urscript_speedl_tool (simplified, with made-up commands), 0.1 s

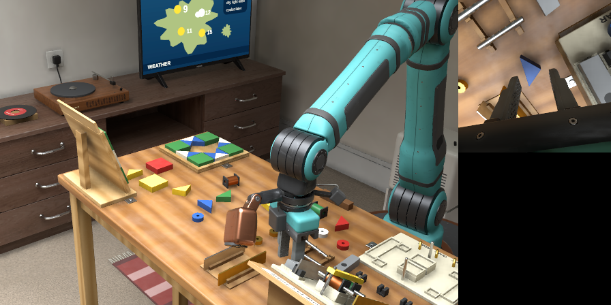R 139 652 927, 0 100 0, 40 0 -91, 41. Base. Camera 702, 1 42 91, 100 -3 0

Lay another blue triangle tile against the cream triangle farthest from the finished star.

speedl(in_tool([0.000, -0.005, 0.004, 0.00, 0.00, 0.00]), a=5)
rq_move(161)
set_base([0.000, 0.000, 0.00])
